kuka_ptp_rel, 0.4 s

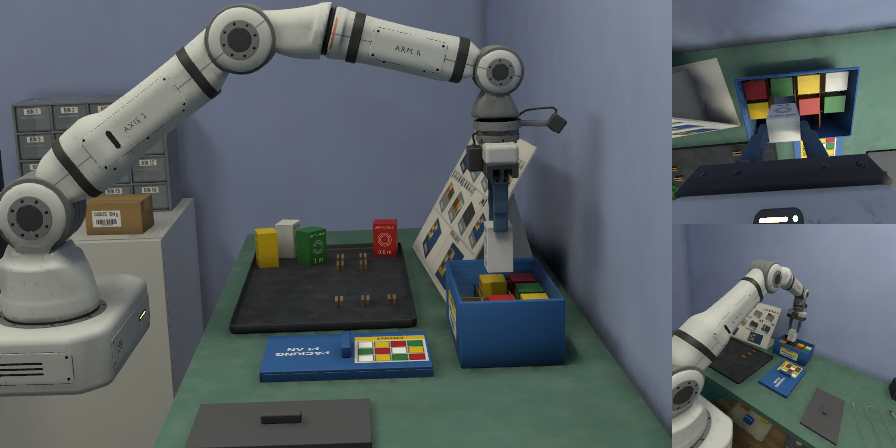R joints -1 48 58 0 75 1, 747 14 181, 0 0 -100, 1 -100 0, 45. Torso joints 472. Base. Camera 572 -1500 520, -4 98 -22, 100 4 -4

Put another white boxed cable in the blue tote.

PTP_REL {A1 0.07, A2 1.69, A3 4.16, A4 0.00, A5 -5.87, A6 -0.07}
GRIP(35.8)
